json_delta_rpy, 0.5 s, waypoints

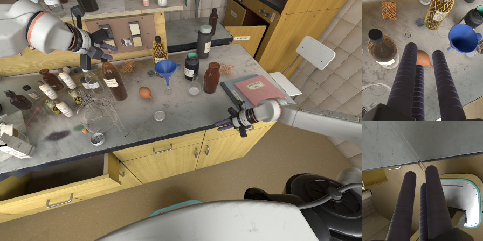R 459 -304 16, 35 56 -75, 54 -78 -32, 19. L 716 104 321, 67 -38 -64, -17 -91 37, 28. Camera 124 -20 628, 56 -15 -82, -26 -97 0

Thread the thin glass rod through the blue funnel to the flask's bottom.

{"right": {"position": {"x": -12.7, "y": 15.7, "z": -0.1}, "rotation": {"roll": 0.1, "pitch": 0.1, "yaw": -2.1}}, "left": {"position": {"x": 0.1, "y": -0.2, "z": -0.1}}}
